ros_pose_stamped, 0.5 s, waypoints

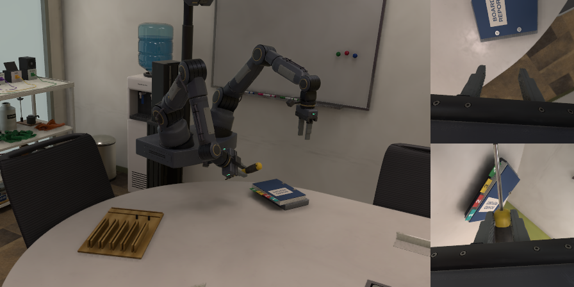R 453 -136 153, 16 83 -54, -52 54 67, 25. L 581 107 295, 0 0 -100, -85 52 0, 52. Base. Camera 1500 -1588 836, -61 73 -30, 76 65 5
right_pose: {position: {x: 0.4530, y: -0.1365, z: 0.1530}, orientation: {x: -0.202, y: 0.853, z: 0.438, w: 0.200}}
right_gripper: {position: 0.0250}
left_pose: {position: {x: 0.5805, y: 0.1071, z: 0.2949}, orientation: {x: -0.488, y: 0.873, z: 0.002, w: 0.000}}
left_gripper: {position: 0.0519}
base: {forward: 0.0000, left: 0.0000, turn_left: 0.000}

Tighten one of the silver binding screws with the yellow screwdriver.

right_pose: {position: {x: 0.5446, y: 0.0124, z: 0.1686}, orientation: {x: -0.312, y: 0.713, z: 0.472, w: 0.413}}
right_gripper: {position: 0.0000}
left_pose: {position: {x: 0.5880, y: 0.0915, z: 0.3023}, orientation: {x: -0.590, y: 0.808, z: -0.001, w: 0.001}}
base: {forward: -0.0002, left: 0.0000, turn_left: 0.000}
